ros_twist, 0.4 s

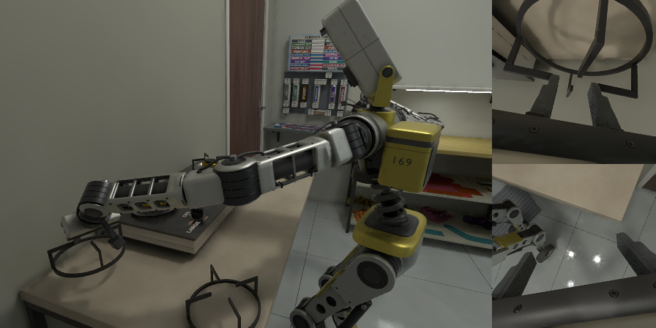R 275 -412 234, 28 38 -88, 81 -59 0, 110. L 511 670 115, 69 -4 -72, 5 100 0, 40. Base. Camera -187 874 517, 61 -73 -32, -77 -64 2

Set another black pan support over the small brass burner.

right_twist: {linear: {x: 0.000, y: 0.000, z: 0.000}, angular: {x: 0.00, y: 0.00, z: 0.00}}
right_gripper: {position: 0.110}
left_twist: {linear: {x: 0.045, y: -0.148, z: 0.176}, angular: {x: -0.01, y: -0.01, z: -0.17}}
left_gripper: {position: 0.050}
cmd_vel: {linear: {x: 0.000, y: 0.000}, angular: {z: 0.000}}
